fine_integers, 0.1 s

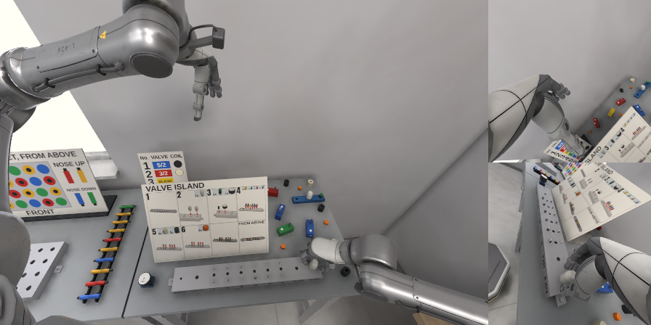R 430 -170 58, 1 -1 -100, 38 92 -1, 31, tips 15 27 134, 25 74 135, 7 74 135, -11 44 71. L 570 183 539, 0 0 -100, -100 0 0, 104, tips 9 10 133, 25 -112 135, 6 -113 135, -11 -113 131. Base. Head 11 43. Camera 137 14 769, 72 13 -69, 18 -98 0
42967,-16988,5786,6068,30702,-192,3054,1476,2731,13388,2536,7425,13513,694,7384,13527,-1089,4355,7076,57047,18347,53913,-22215,22208,39,10370,877,991,13309,2492,-11246,13485,649,-11256,13531,-1139,-11319,13131,0,0,0,1842,7525

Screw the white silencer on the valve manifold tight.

43130,-17226,5992,-862,31386,-60,3043,1484,2681,13396,2535,7420,13515,735,7386,13518,-1093,4387,7057,57049,18380,53921,-22216,22218,22,10370,877,991,13309,2492,-11246,13485,649,-11256,13531,-1139,-11319,13131,-4,-9,-4,1842,7525
